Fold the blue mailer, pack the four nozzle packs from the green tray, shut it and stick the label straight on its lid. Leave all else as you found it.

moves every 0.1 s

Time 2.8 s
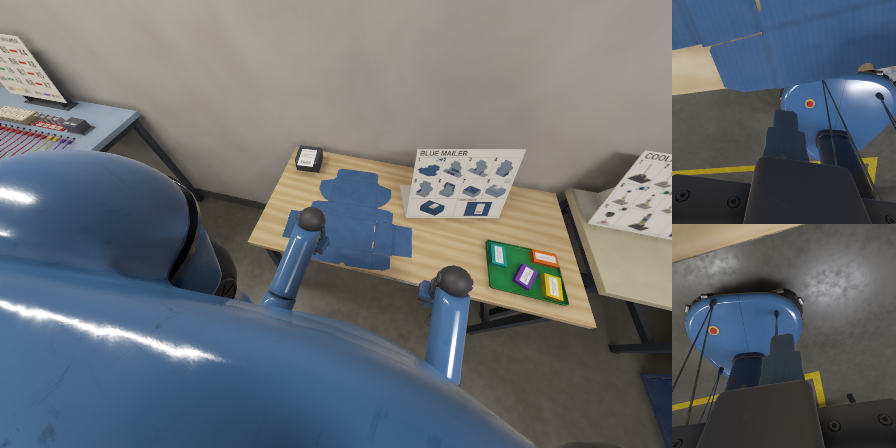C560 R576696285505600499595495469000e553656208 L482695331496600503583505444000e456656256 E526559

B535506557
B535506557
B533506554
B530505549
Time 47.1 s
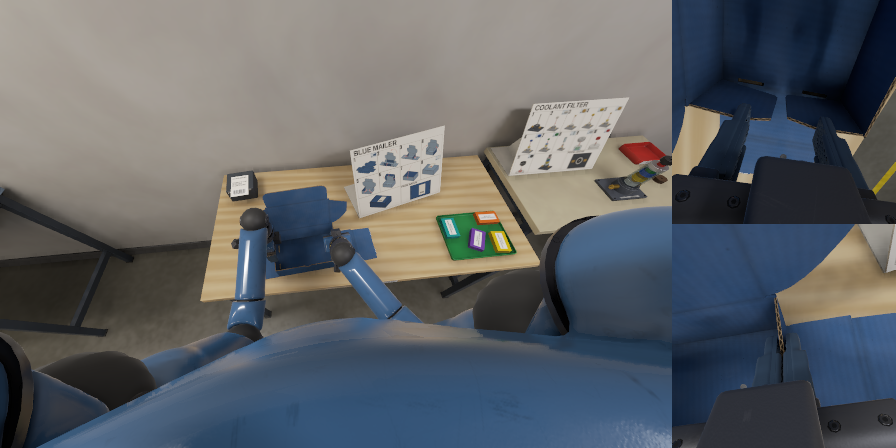C560 R499706351487573567598500519006e555655249 L443700329500600501519501402060e446654250 E490560

hold
hold
hold
hold
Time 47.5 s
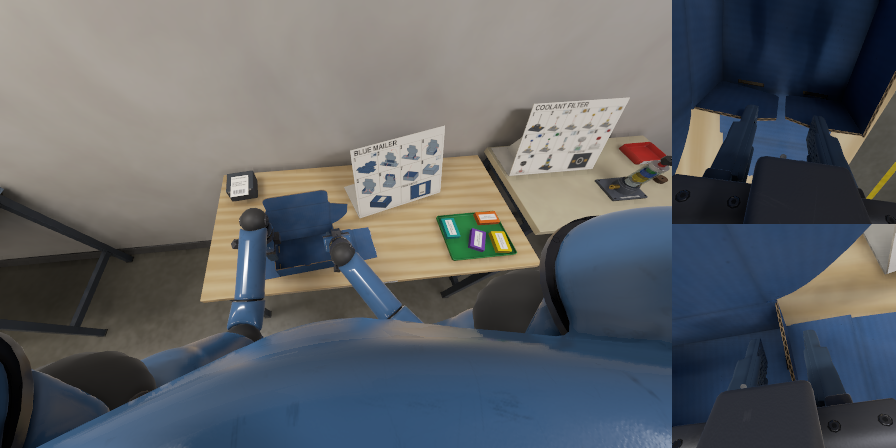C560 R499706351487573567598500520036e555655249 L443701329500600500519500402048e446654250 E490560

hold
R500501500499500500500
R502506495488500498500
R503511487476501495500
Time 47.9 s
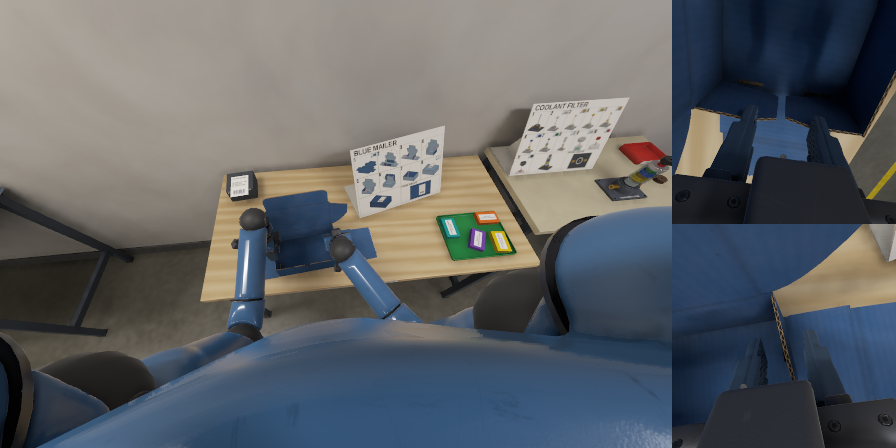C560 R500707349489581558598500519036e554656250 L443701329500600500519500402048e446654250 E490560

R502513483470501494500
R503513482467501494500
R503515484467500494500
R502517486468500494500
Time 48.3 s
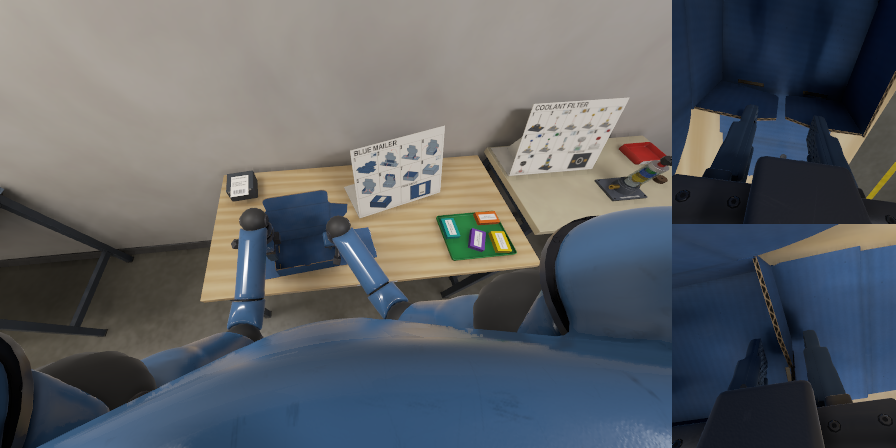C560 R501713342496598519598500518036e546655263 L443701329500600500519500402048e446654250 E490560

R501515491478500496500
R500511497
R500507499 L500504500
R500503500
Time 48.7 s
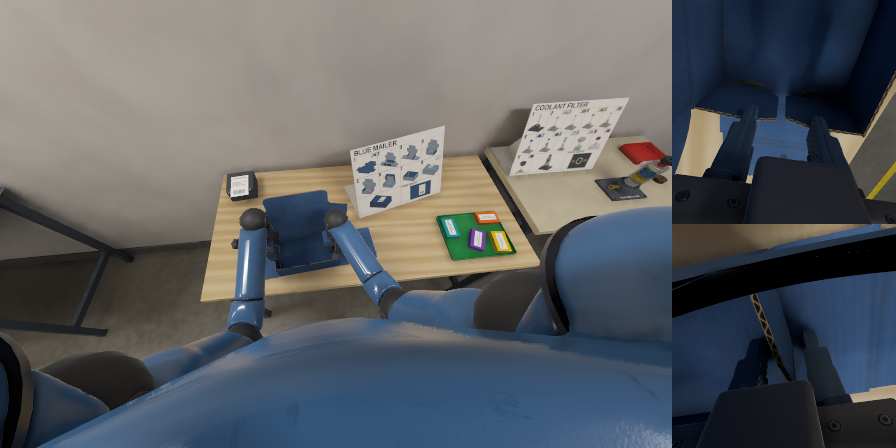C560 R501718340500600500598500518036e542653271 L443701329500600500519500402048e446654250 E490560

hold
hold
R500503500499500500464
hold
hold
